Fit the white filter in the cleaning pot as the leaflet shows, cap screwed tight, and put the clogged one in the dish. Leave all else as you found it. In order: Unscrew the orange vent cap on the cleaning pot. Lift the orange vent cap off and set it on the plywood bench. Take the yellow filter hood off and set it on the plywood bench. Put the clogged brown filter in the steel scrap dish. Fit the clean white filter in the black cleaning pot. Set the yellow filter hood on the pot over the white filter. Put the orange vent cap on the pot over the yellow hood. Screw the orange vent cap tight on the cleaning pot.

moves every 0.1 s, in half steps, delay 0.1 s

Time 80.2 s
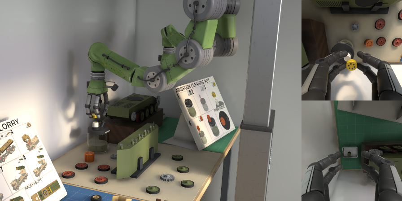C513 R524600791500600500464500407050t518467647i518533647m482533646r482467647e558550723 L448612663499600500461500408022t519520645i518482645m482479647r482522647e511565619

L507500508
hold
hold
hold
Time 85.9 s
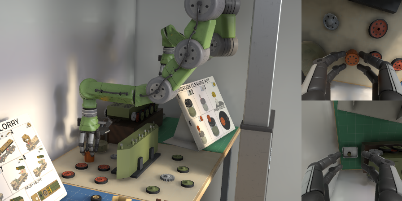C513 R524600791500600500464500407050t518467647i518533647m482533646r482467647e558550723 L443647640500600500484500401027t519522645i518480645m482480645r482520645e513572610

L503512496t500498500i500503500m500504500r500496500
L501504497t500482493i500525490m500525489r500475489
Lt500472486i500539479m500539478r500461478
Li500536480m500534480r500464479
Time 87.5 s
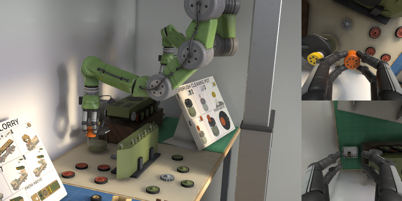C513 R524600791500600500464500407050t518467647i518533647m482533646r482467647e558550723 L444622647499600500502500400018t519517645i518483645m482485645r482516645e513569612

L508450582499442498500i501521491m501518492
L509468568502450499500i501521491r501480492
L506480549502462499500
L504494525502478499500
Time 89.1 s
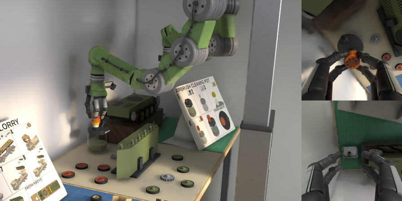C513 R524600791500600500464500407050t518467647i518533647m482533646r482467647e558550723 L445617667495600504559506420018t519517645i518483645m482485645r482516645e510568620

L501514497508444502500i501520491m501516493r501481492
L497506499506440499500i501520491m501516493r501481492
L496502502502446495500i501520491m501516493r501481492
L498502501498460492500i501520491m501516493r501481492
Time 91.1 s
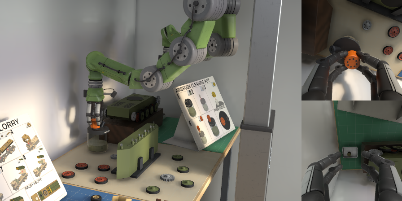C513 R524600791500600500464500407050t518467647i518533647m482533646r482467647e558550723 L445622668500600500482500402018t519518646i518484645m482485645r482516645e508565622

L505506497500616500500i502520491m502516493r502481492
L505506497500616500500i502520491m502516494r502481492
L505506497500618500500i502520491m502516494r502481492
L505506497500618500500i502520491m502516494r502481492
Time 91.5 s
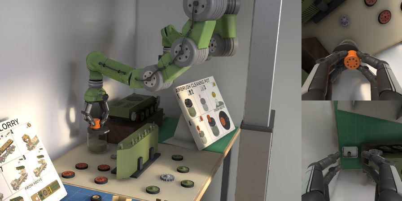C513 R524600791500600500464500407050t518467647i518533647m482533646r482467647e558550723 L445623668499600501414500449018t519518646i518484645m482485645r482516645e508564622

L505506497500616500500i502520491m502516494r502481492
L505506497498618501500i502520491m502516494r502481492
L505506497498618501500i502520491m502516493r502481492
L505506497499618498500i502520491m502516493r502481492
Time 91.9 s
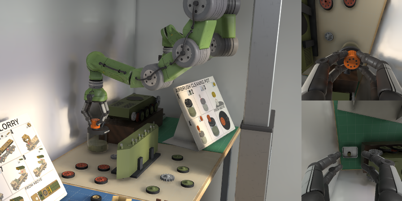C513 R524600791500600500464500407050t518467647i518533647m482533646r482467647e558550723 L445623668499600500405499533018t519518646i518484645m482485645r482516645e508563622

L505506497499618498500i502520491m502516494r502481492
L504506495500618500500i502520491m502516494r502481492
L504506495500616500500i502521491m502516494r502481492
L503506496500616500500i502521491m502516494r502481492
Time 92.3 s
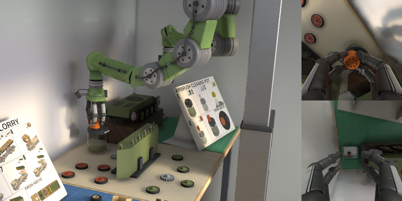C513 R524600791500600500464500407050t518467647i518533647m482533646r482467647e558550723 L445623667500600500463500593018t519518646i518483645m482485645r482516645e508562622

L504506498500618500500i502520491m502516494r502481492
L503506496500618500500i502520491m502516493r502481492
L503506496499618498500t499490496i502516494m502513496r502486495
L504504498499618498500t500497499i501506499m501504499r501495499
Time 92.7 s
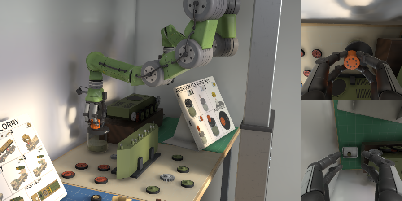C513 R524600791500600500464500407050t518467647i518533647m482533646r482467647e558550723 L445623667499600500546500589018t519517646i518483645m482485645r482516645e508560622

L504502498500610500500t500501500i500499500m500499500r500501500
L504504498500570500500t500502500r500501500
Lt500502500i500499500m500499500r500502500
Lt500503500i500499500m500498500r500502500
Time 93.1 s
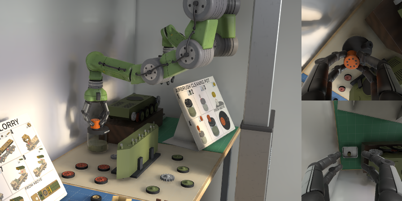C513 R524600791500600500464500407050t518467647i518533647m482533646r482467647e558550723 L445623667499600500593501537022t519519646i518481646m482483645r482517645e508558622

Lt499506500i500495500m500492500r500507500
Lt499507501i500493501m500490501r500509501
Lt500504501i500492501m500490501r500507501
L503498496500494500500i500496501m500496501
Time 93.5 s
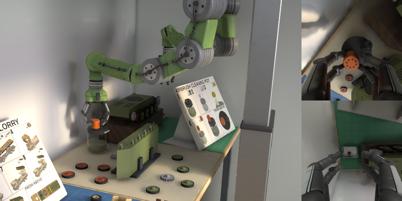C513 R524600791500600500464500407050t518467647i518533647m482533646r482467647e558550723 L445623667500600500594500535033t518525646i518476646m482477646r482523646e508558622

L501494497500452500500i500499500
L501490497500406500500
L499492498501384502500
L501496497501380502500
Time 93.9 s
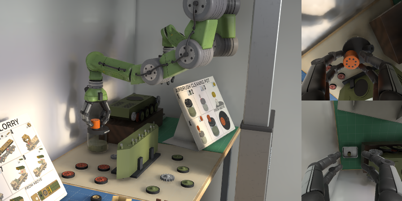C513 R524600791500600500464500407050t518467647i518533647m482533646r482467647e558550723 L445623667500600500576500565038t519526647i518473646m482472647r482527646e508559622

L501498497500380500500
L501498497500380500500
L502500499501380502500
L502500499501380502500
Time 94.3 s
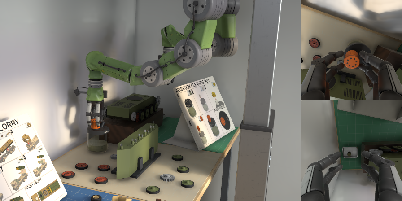C513 R524600791500600500464500407050t518467647i518533647m482533646r482467647e558550723 L445622667500600500496500600038t519526647i518473646m482473647r482527646e508561622

L501498497500380500500
L501498497500380500500
L503500496500380500500
L501498497500382500500
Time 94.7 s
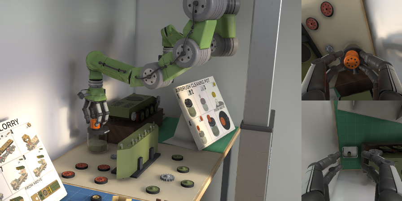C513 R524600791500600500464500407050t518467647i518533647m482533646r482467647e558550723 L445622667500600500419500559038t519526647i518473646m482473647r482527646e508563622

L501498497500382500500
L502498499500380500500
L502498499501380502500
L501498497501380502500
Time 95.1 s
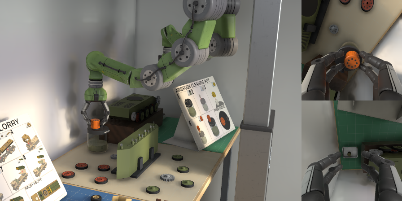C513 R524600791500600500464500407050t518467647i518533647m482533646r482467647e558550723 L445622667500600500403500475038t519526647i518473646m482473647r482527646e508564622

L503500496500380500500
L501500497502380499500
L501498497502380499500
L501498497500380500500t500497500i500502500m500503500r500497500
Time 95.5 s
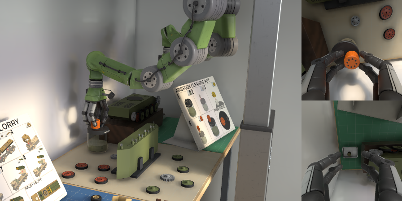C513 R524600791500600500464500407050t518467647i518533647m482533646r482467647e558550723 L445622667500600500460500409038t519526647i518473646m482473647r482527646e508565622

L502500499500380500500t500495500i500508500m500508500r500495500
L502500499500388500500t500495500i500505500m500505500
L503498496500430500500t500495500i500505500m500505500r500495500
L503498496500474500500t500496500i500505500m500504500r500495500
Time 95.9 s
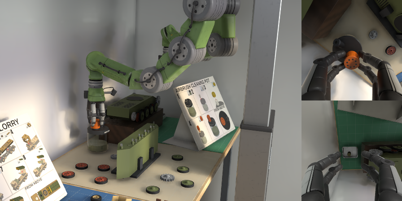C513 R524600791500600500464500407050t518467647i518533647m482533646r482467647e558550723 L445622667500600500544500410028t519522647i518478646m482478647r482523646e508566622

L503502496t500497499i500503499m500504499r500497499
L501504497500508500500t500491496i500513495m500514495r500487495
L503504496500552500500t500489496i500516494m500517494r500484494
L503506496500596500500t499492497i500513495m500515495r500486495
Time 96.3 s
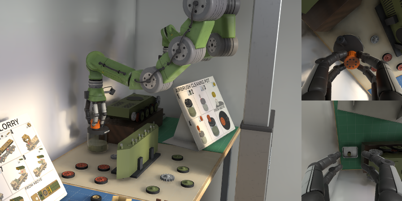C513 R524600791500600500464500407050t518467647i518533647m482533646r482467647e558550723 L445623667500600500553500415019t519517646i518482646m482481646r482519646e508566622

L503504496500616500500t499491497i500515495m500517494r500483494
L503504496500620500500t499490496i500516494m500518493r500482493
L501504497500620500500t499489496i500518493m500520492r500480492
L501504497499622498500
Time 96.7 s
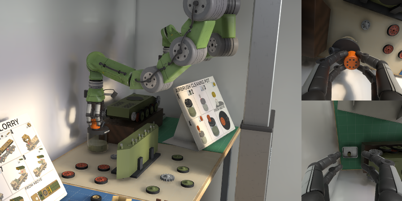C513 R524600791500600500464500407050t518467647i518533647m482533646r482467647e558550723 L445623667499600500477500403016t519516645i518484645m482482646r482518645e508566622

L501504497499622498500i500517493
L501504497500620500500i500516494m500519493r500481493
L501504497500620500500
L504504498500620500500t499490496i500515494m500517493r500483493
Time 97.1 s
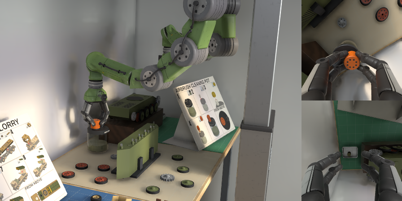C513 R524600791500600500464500407050t518467647i518533647m482533646r482467647e558550723 L445623667500600500410500457016t519516645i518484645m482482645r482518645e508565622

L504504498500622500500
L502504499499622498500t499491496i500514495r500483494
L504504498499620498500
L504504498500620500500
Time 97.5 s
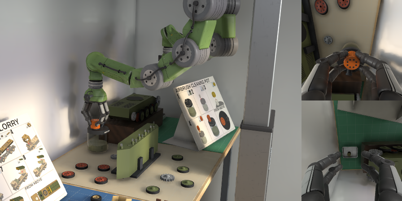C513 R524600791500600500464500407050t518467647i518533647m482533646r482467647e558550723 L445623667500600500410500544016t519516645i518484645m482482645r482518645e508563622

L504504498500622500500t499490496i500515494r500482493
L504504498500622500500i500516494m500518493r500481493
L504504498500620500500
L504504498499620498500
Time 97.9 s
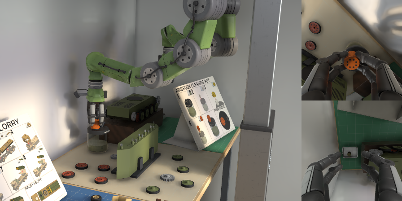C513 R524600791500600500464500407050t518467647i518533647m482533646r482467647e558550723 L445623667499600500479500598016t519516645i518484645m482482645r482518645e508562622

L504504498499622498500
L505502497500622500500t500492497i500512495m500514495r500485495
L505502497502620499500t500497499i500504499m500505499r500495499
L503502496500612500500t500501500i500499500m500499500r500501500
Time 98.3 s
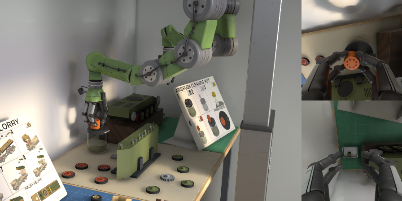C513 R524600791500600500464500407050t518467647i518533647m482533646r482467647e558550723 L445623667499600500563501578016t519516645i518484645m482482645r482518645e508560622

L503500496500570500500t500502500m500499500r500501500
L504502495500526500500t500502500i500499500m500499500r500501500
L503502496t499502500i500498500m500498500r500502500
Lt499507500i500494500m500494500r500506500
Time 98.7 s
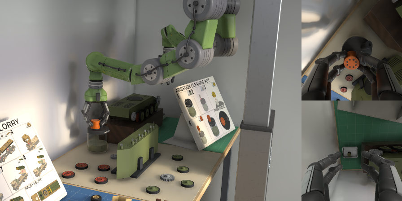C513 R524600791500600500464500407050t518467647i518533647m482533646r482467647e558550723 L445623667499600500594501535020t520517645i518481646m482480646r482520646e508559622

Lt499509501i500492501m500493500r500507500
Lt500508501i500492500r500504500
L502496499500492500500t500503501i500496501r500502501
L502494499500450500500
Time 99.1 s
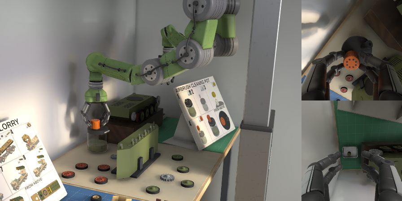C513 R524600791500600500464500407050t518467647i518533647m482533646r482467647e558550723 L445624667500600500594500535036t519526646i518474646m482474646r482526646e508559622

L501492497500406500500
L500494496500386500500i500501500
L501498497500382500500m500500501
L501498497501380502500
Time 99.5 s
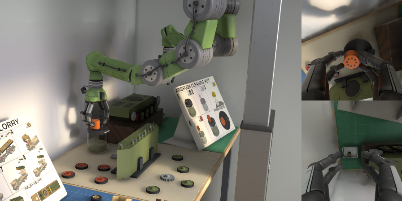C513 R524600791500600500464500407050t518467647i518533647m482533646r482467647e558550723 L445623667500600500560500580038t519527646i518472647m482473646r482527647e508560622

L503498496501380502500
L503500496500380500500
L502500499500380500500
L502498499500380500500
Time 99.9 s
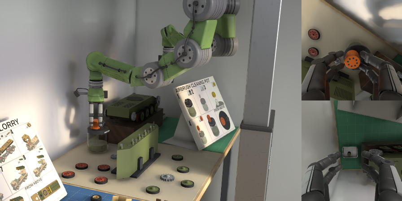C513 R524600791500600500464500407050t518467647i518533647m482533646r482467647e558550723 L445623667500600500474500597038t519527646i518473647m482472647r482527647e508562622

L501498497500380500500
L501498497500380500500
L501498497501380502500
L501500497501380502500
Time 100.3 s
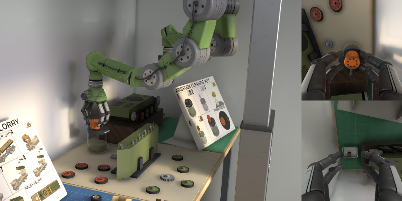C513 R524600791500600500464500407050t518467647i518533647m482533646r482467647e558550723 L445623667500600500408500540038t519527646i518473647m482473647r482527647e508563622

L504500498500380500500
L504498498500380500500
L501498497500380500500
L501498497502380499500
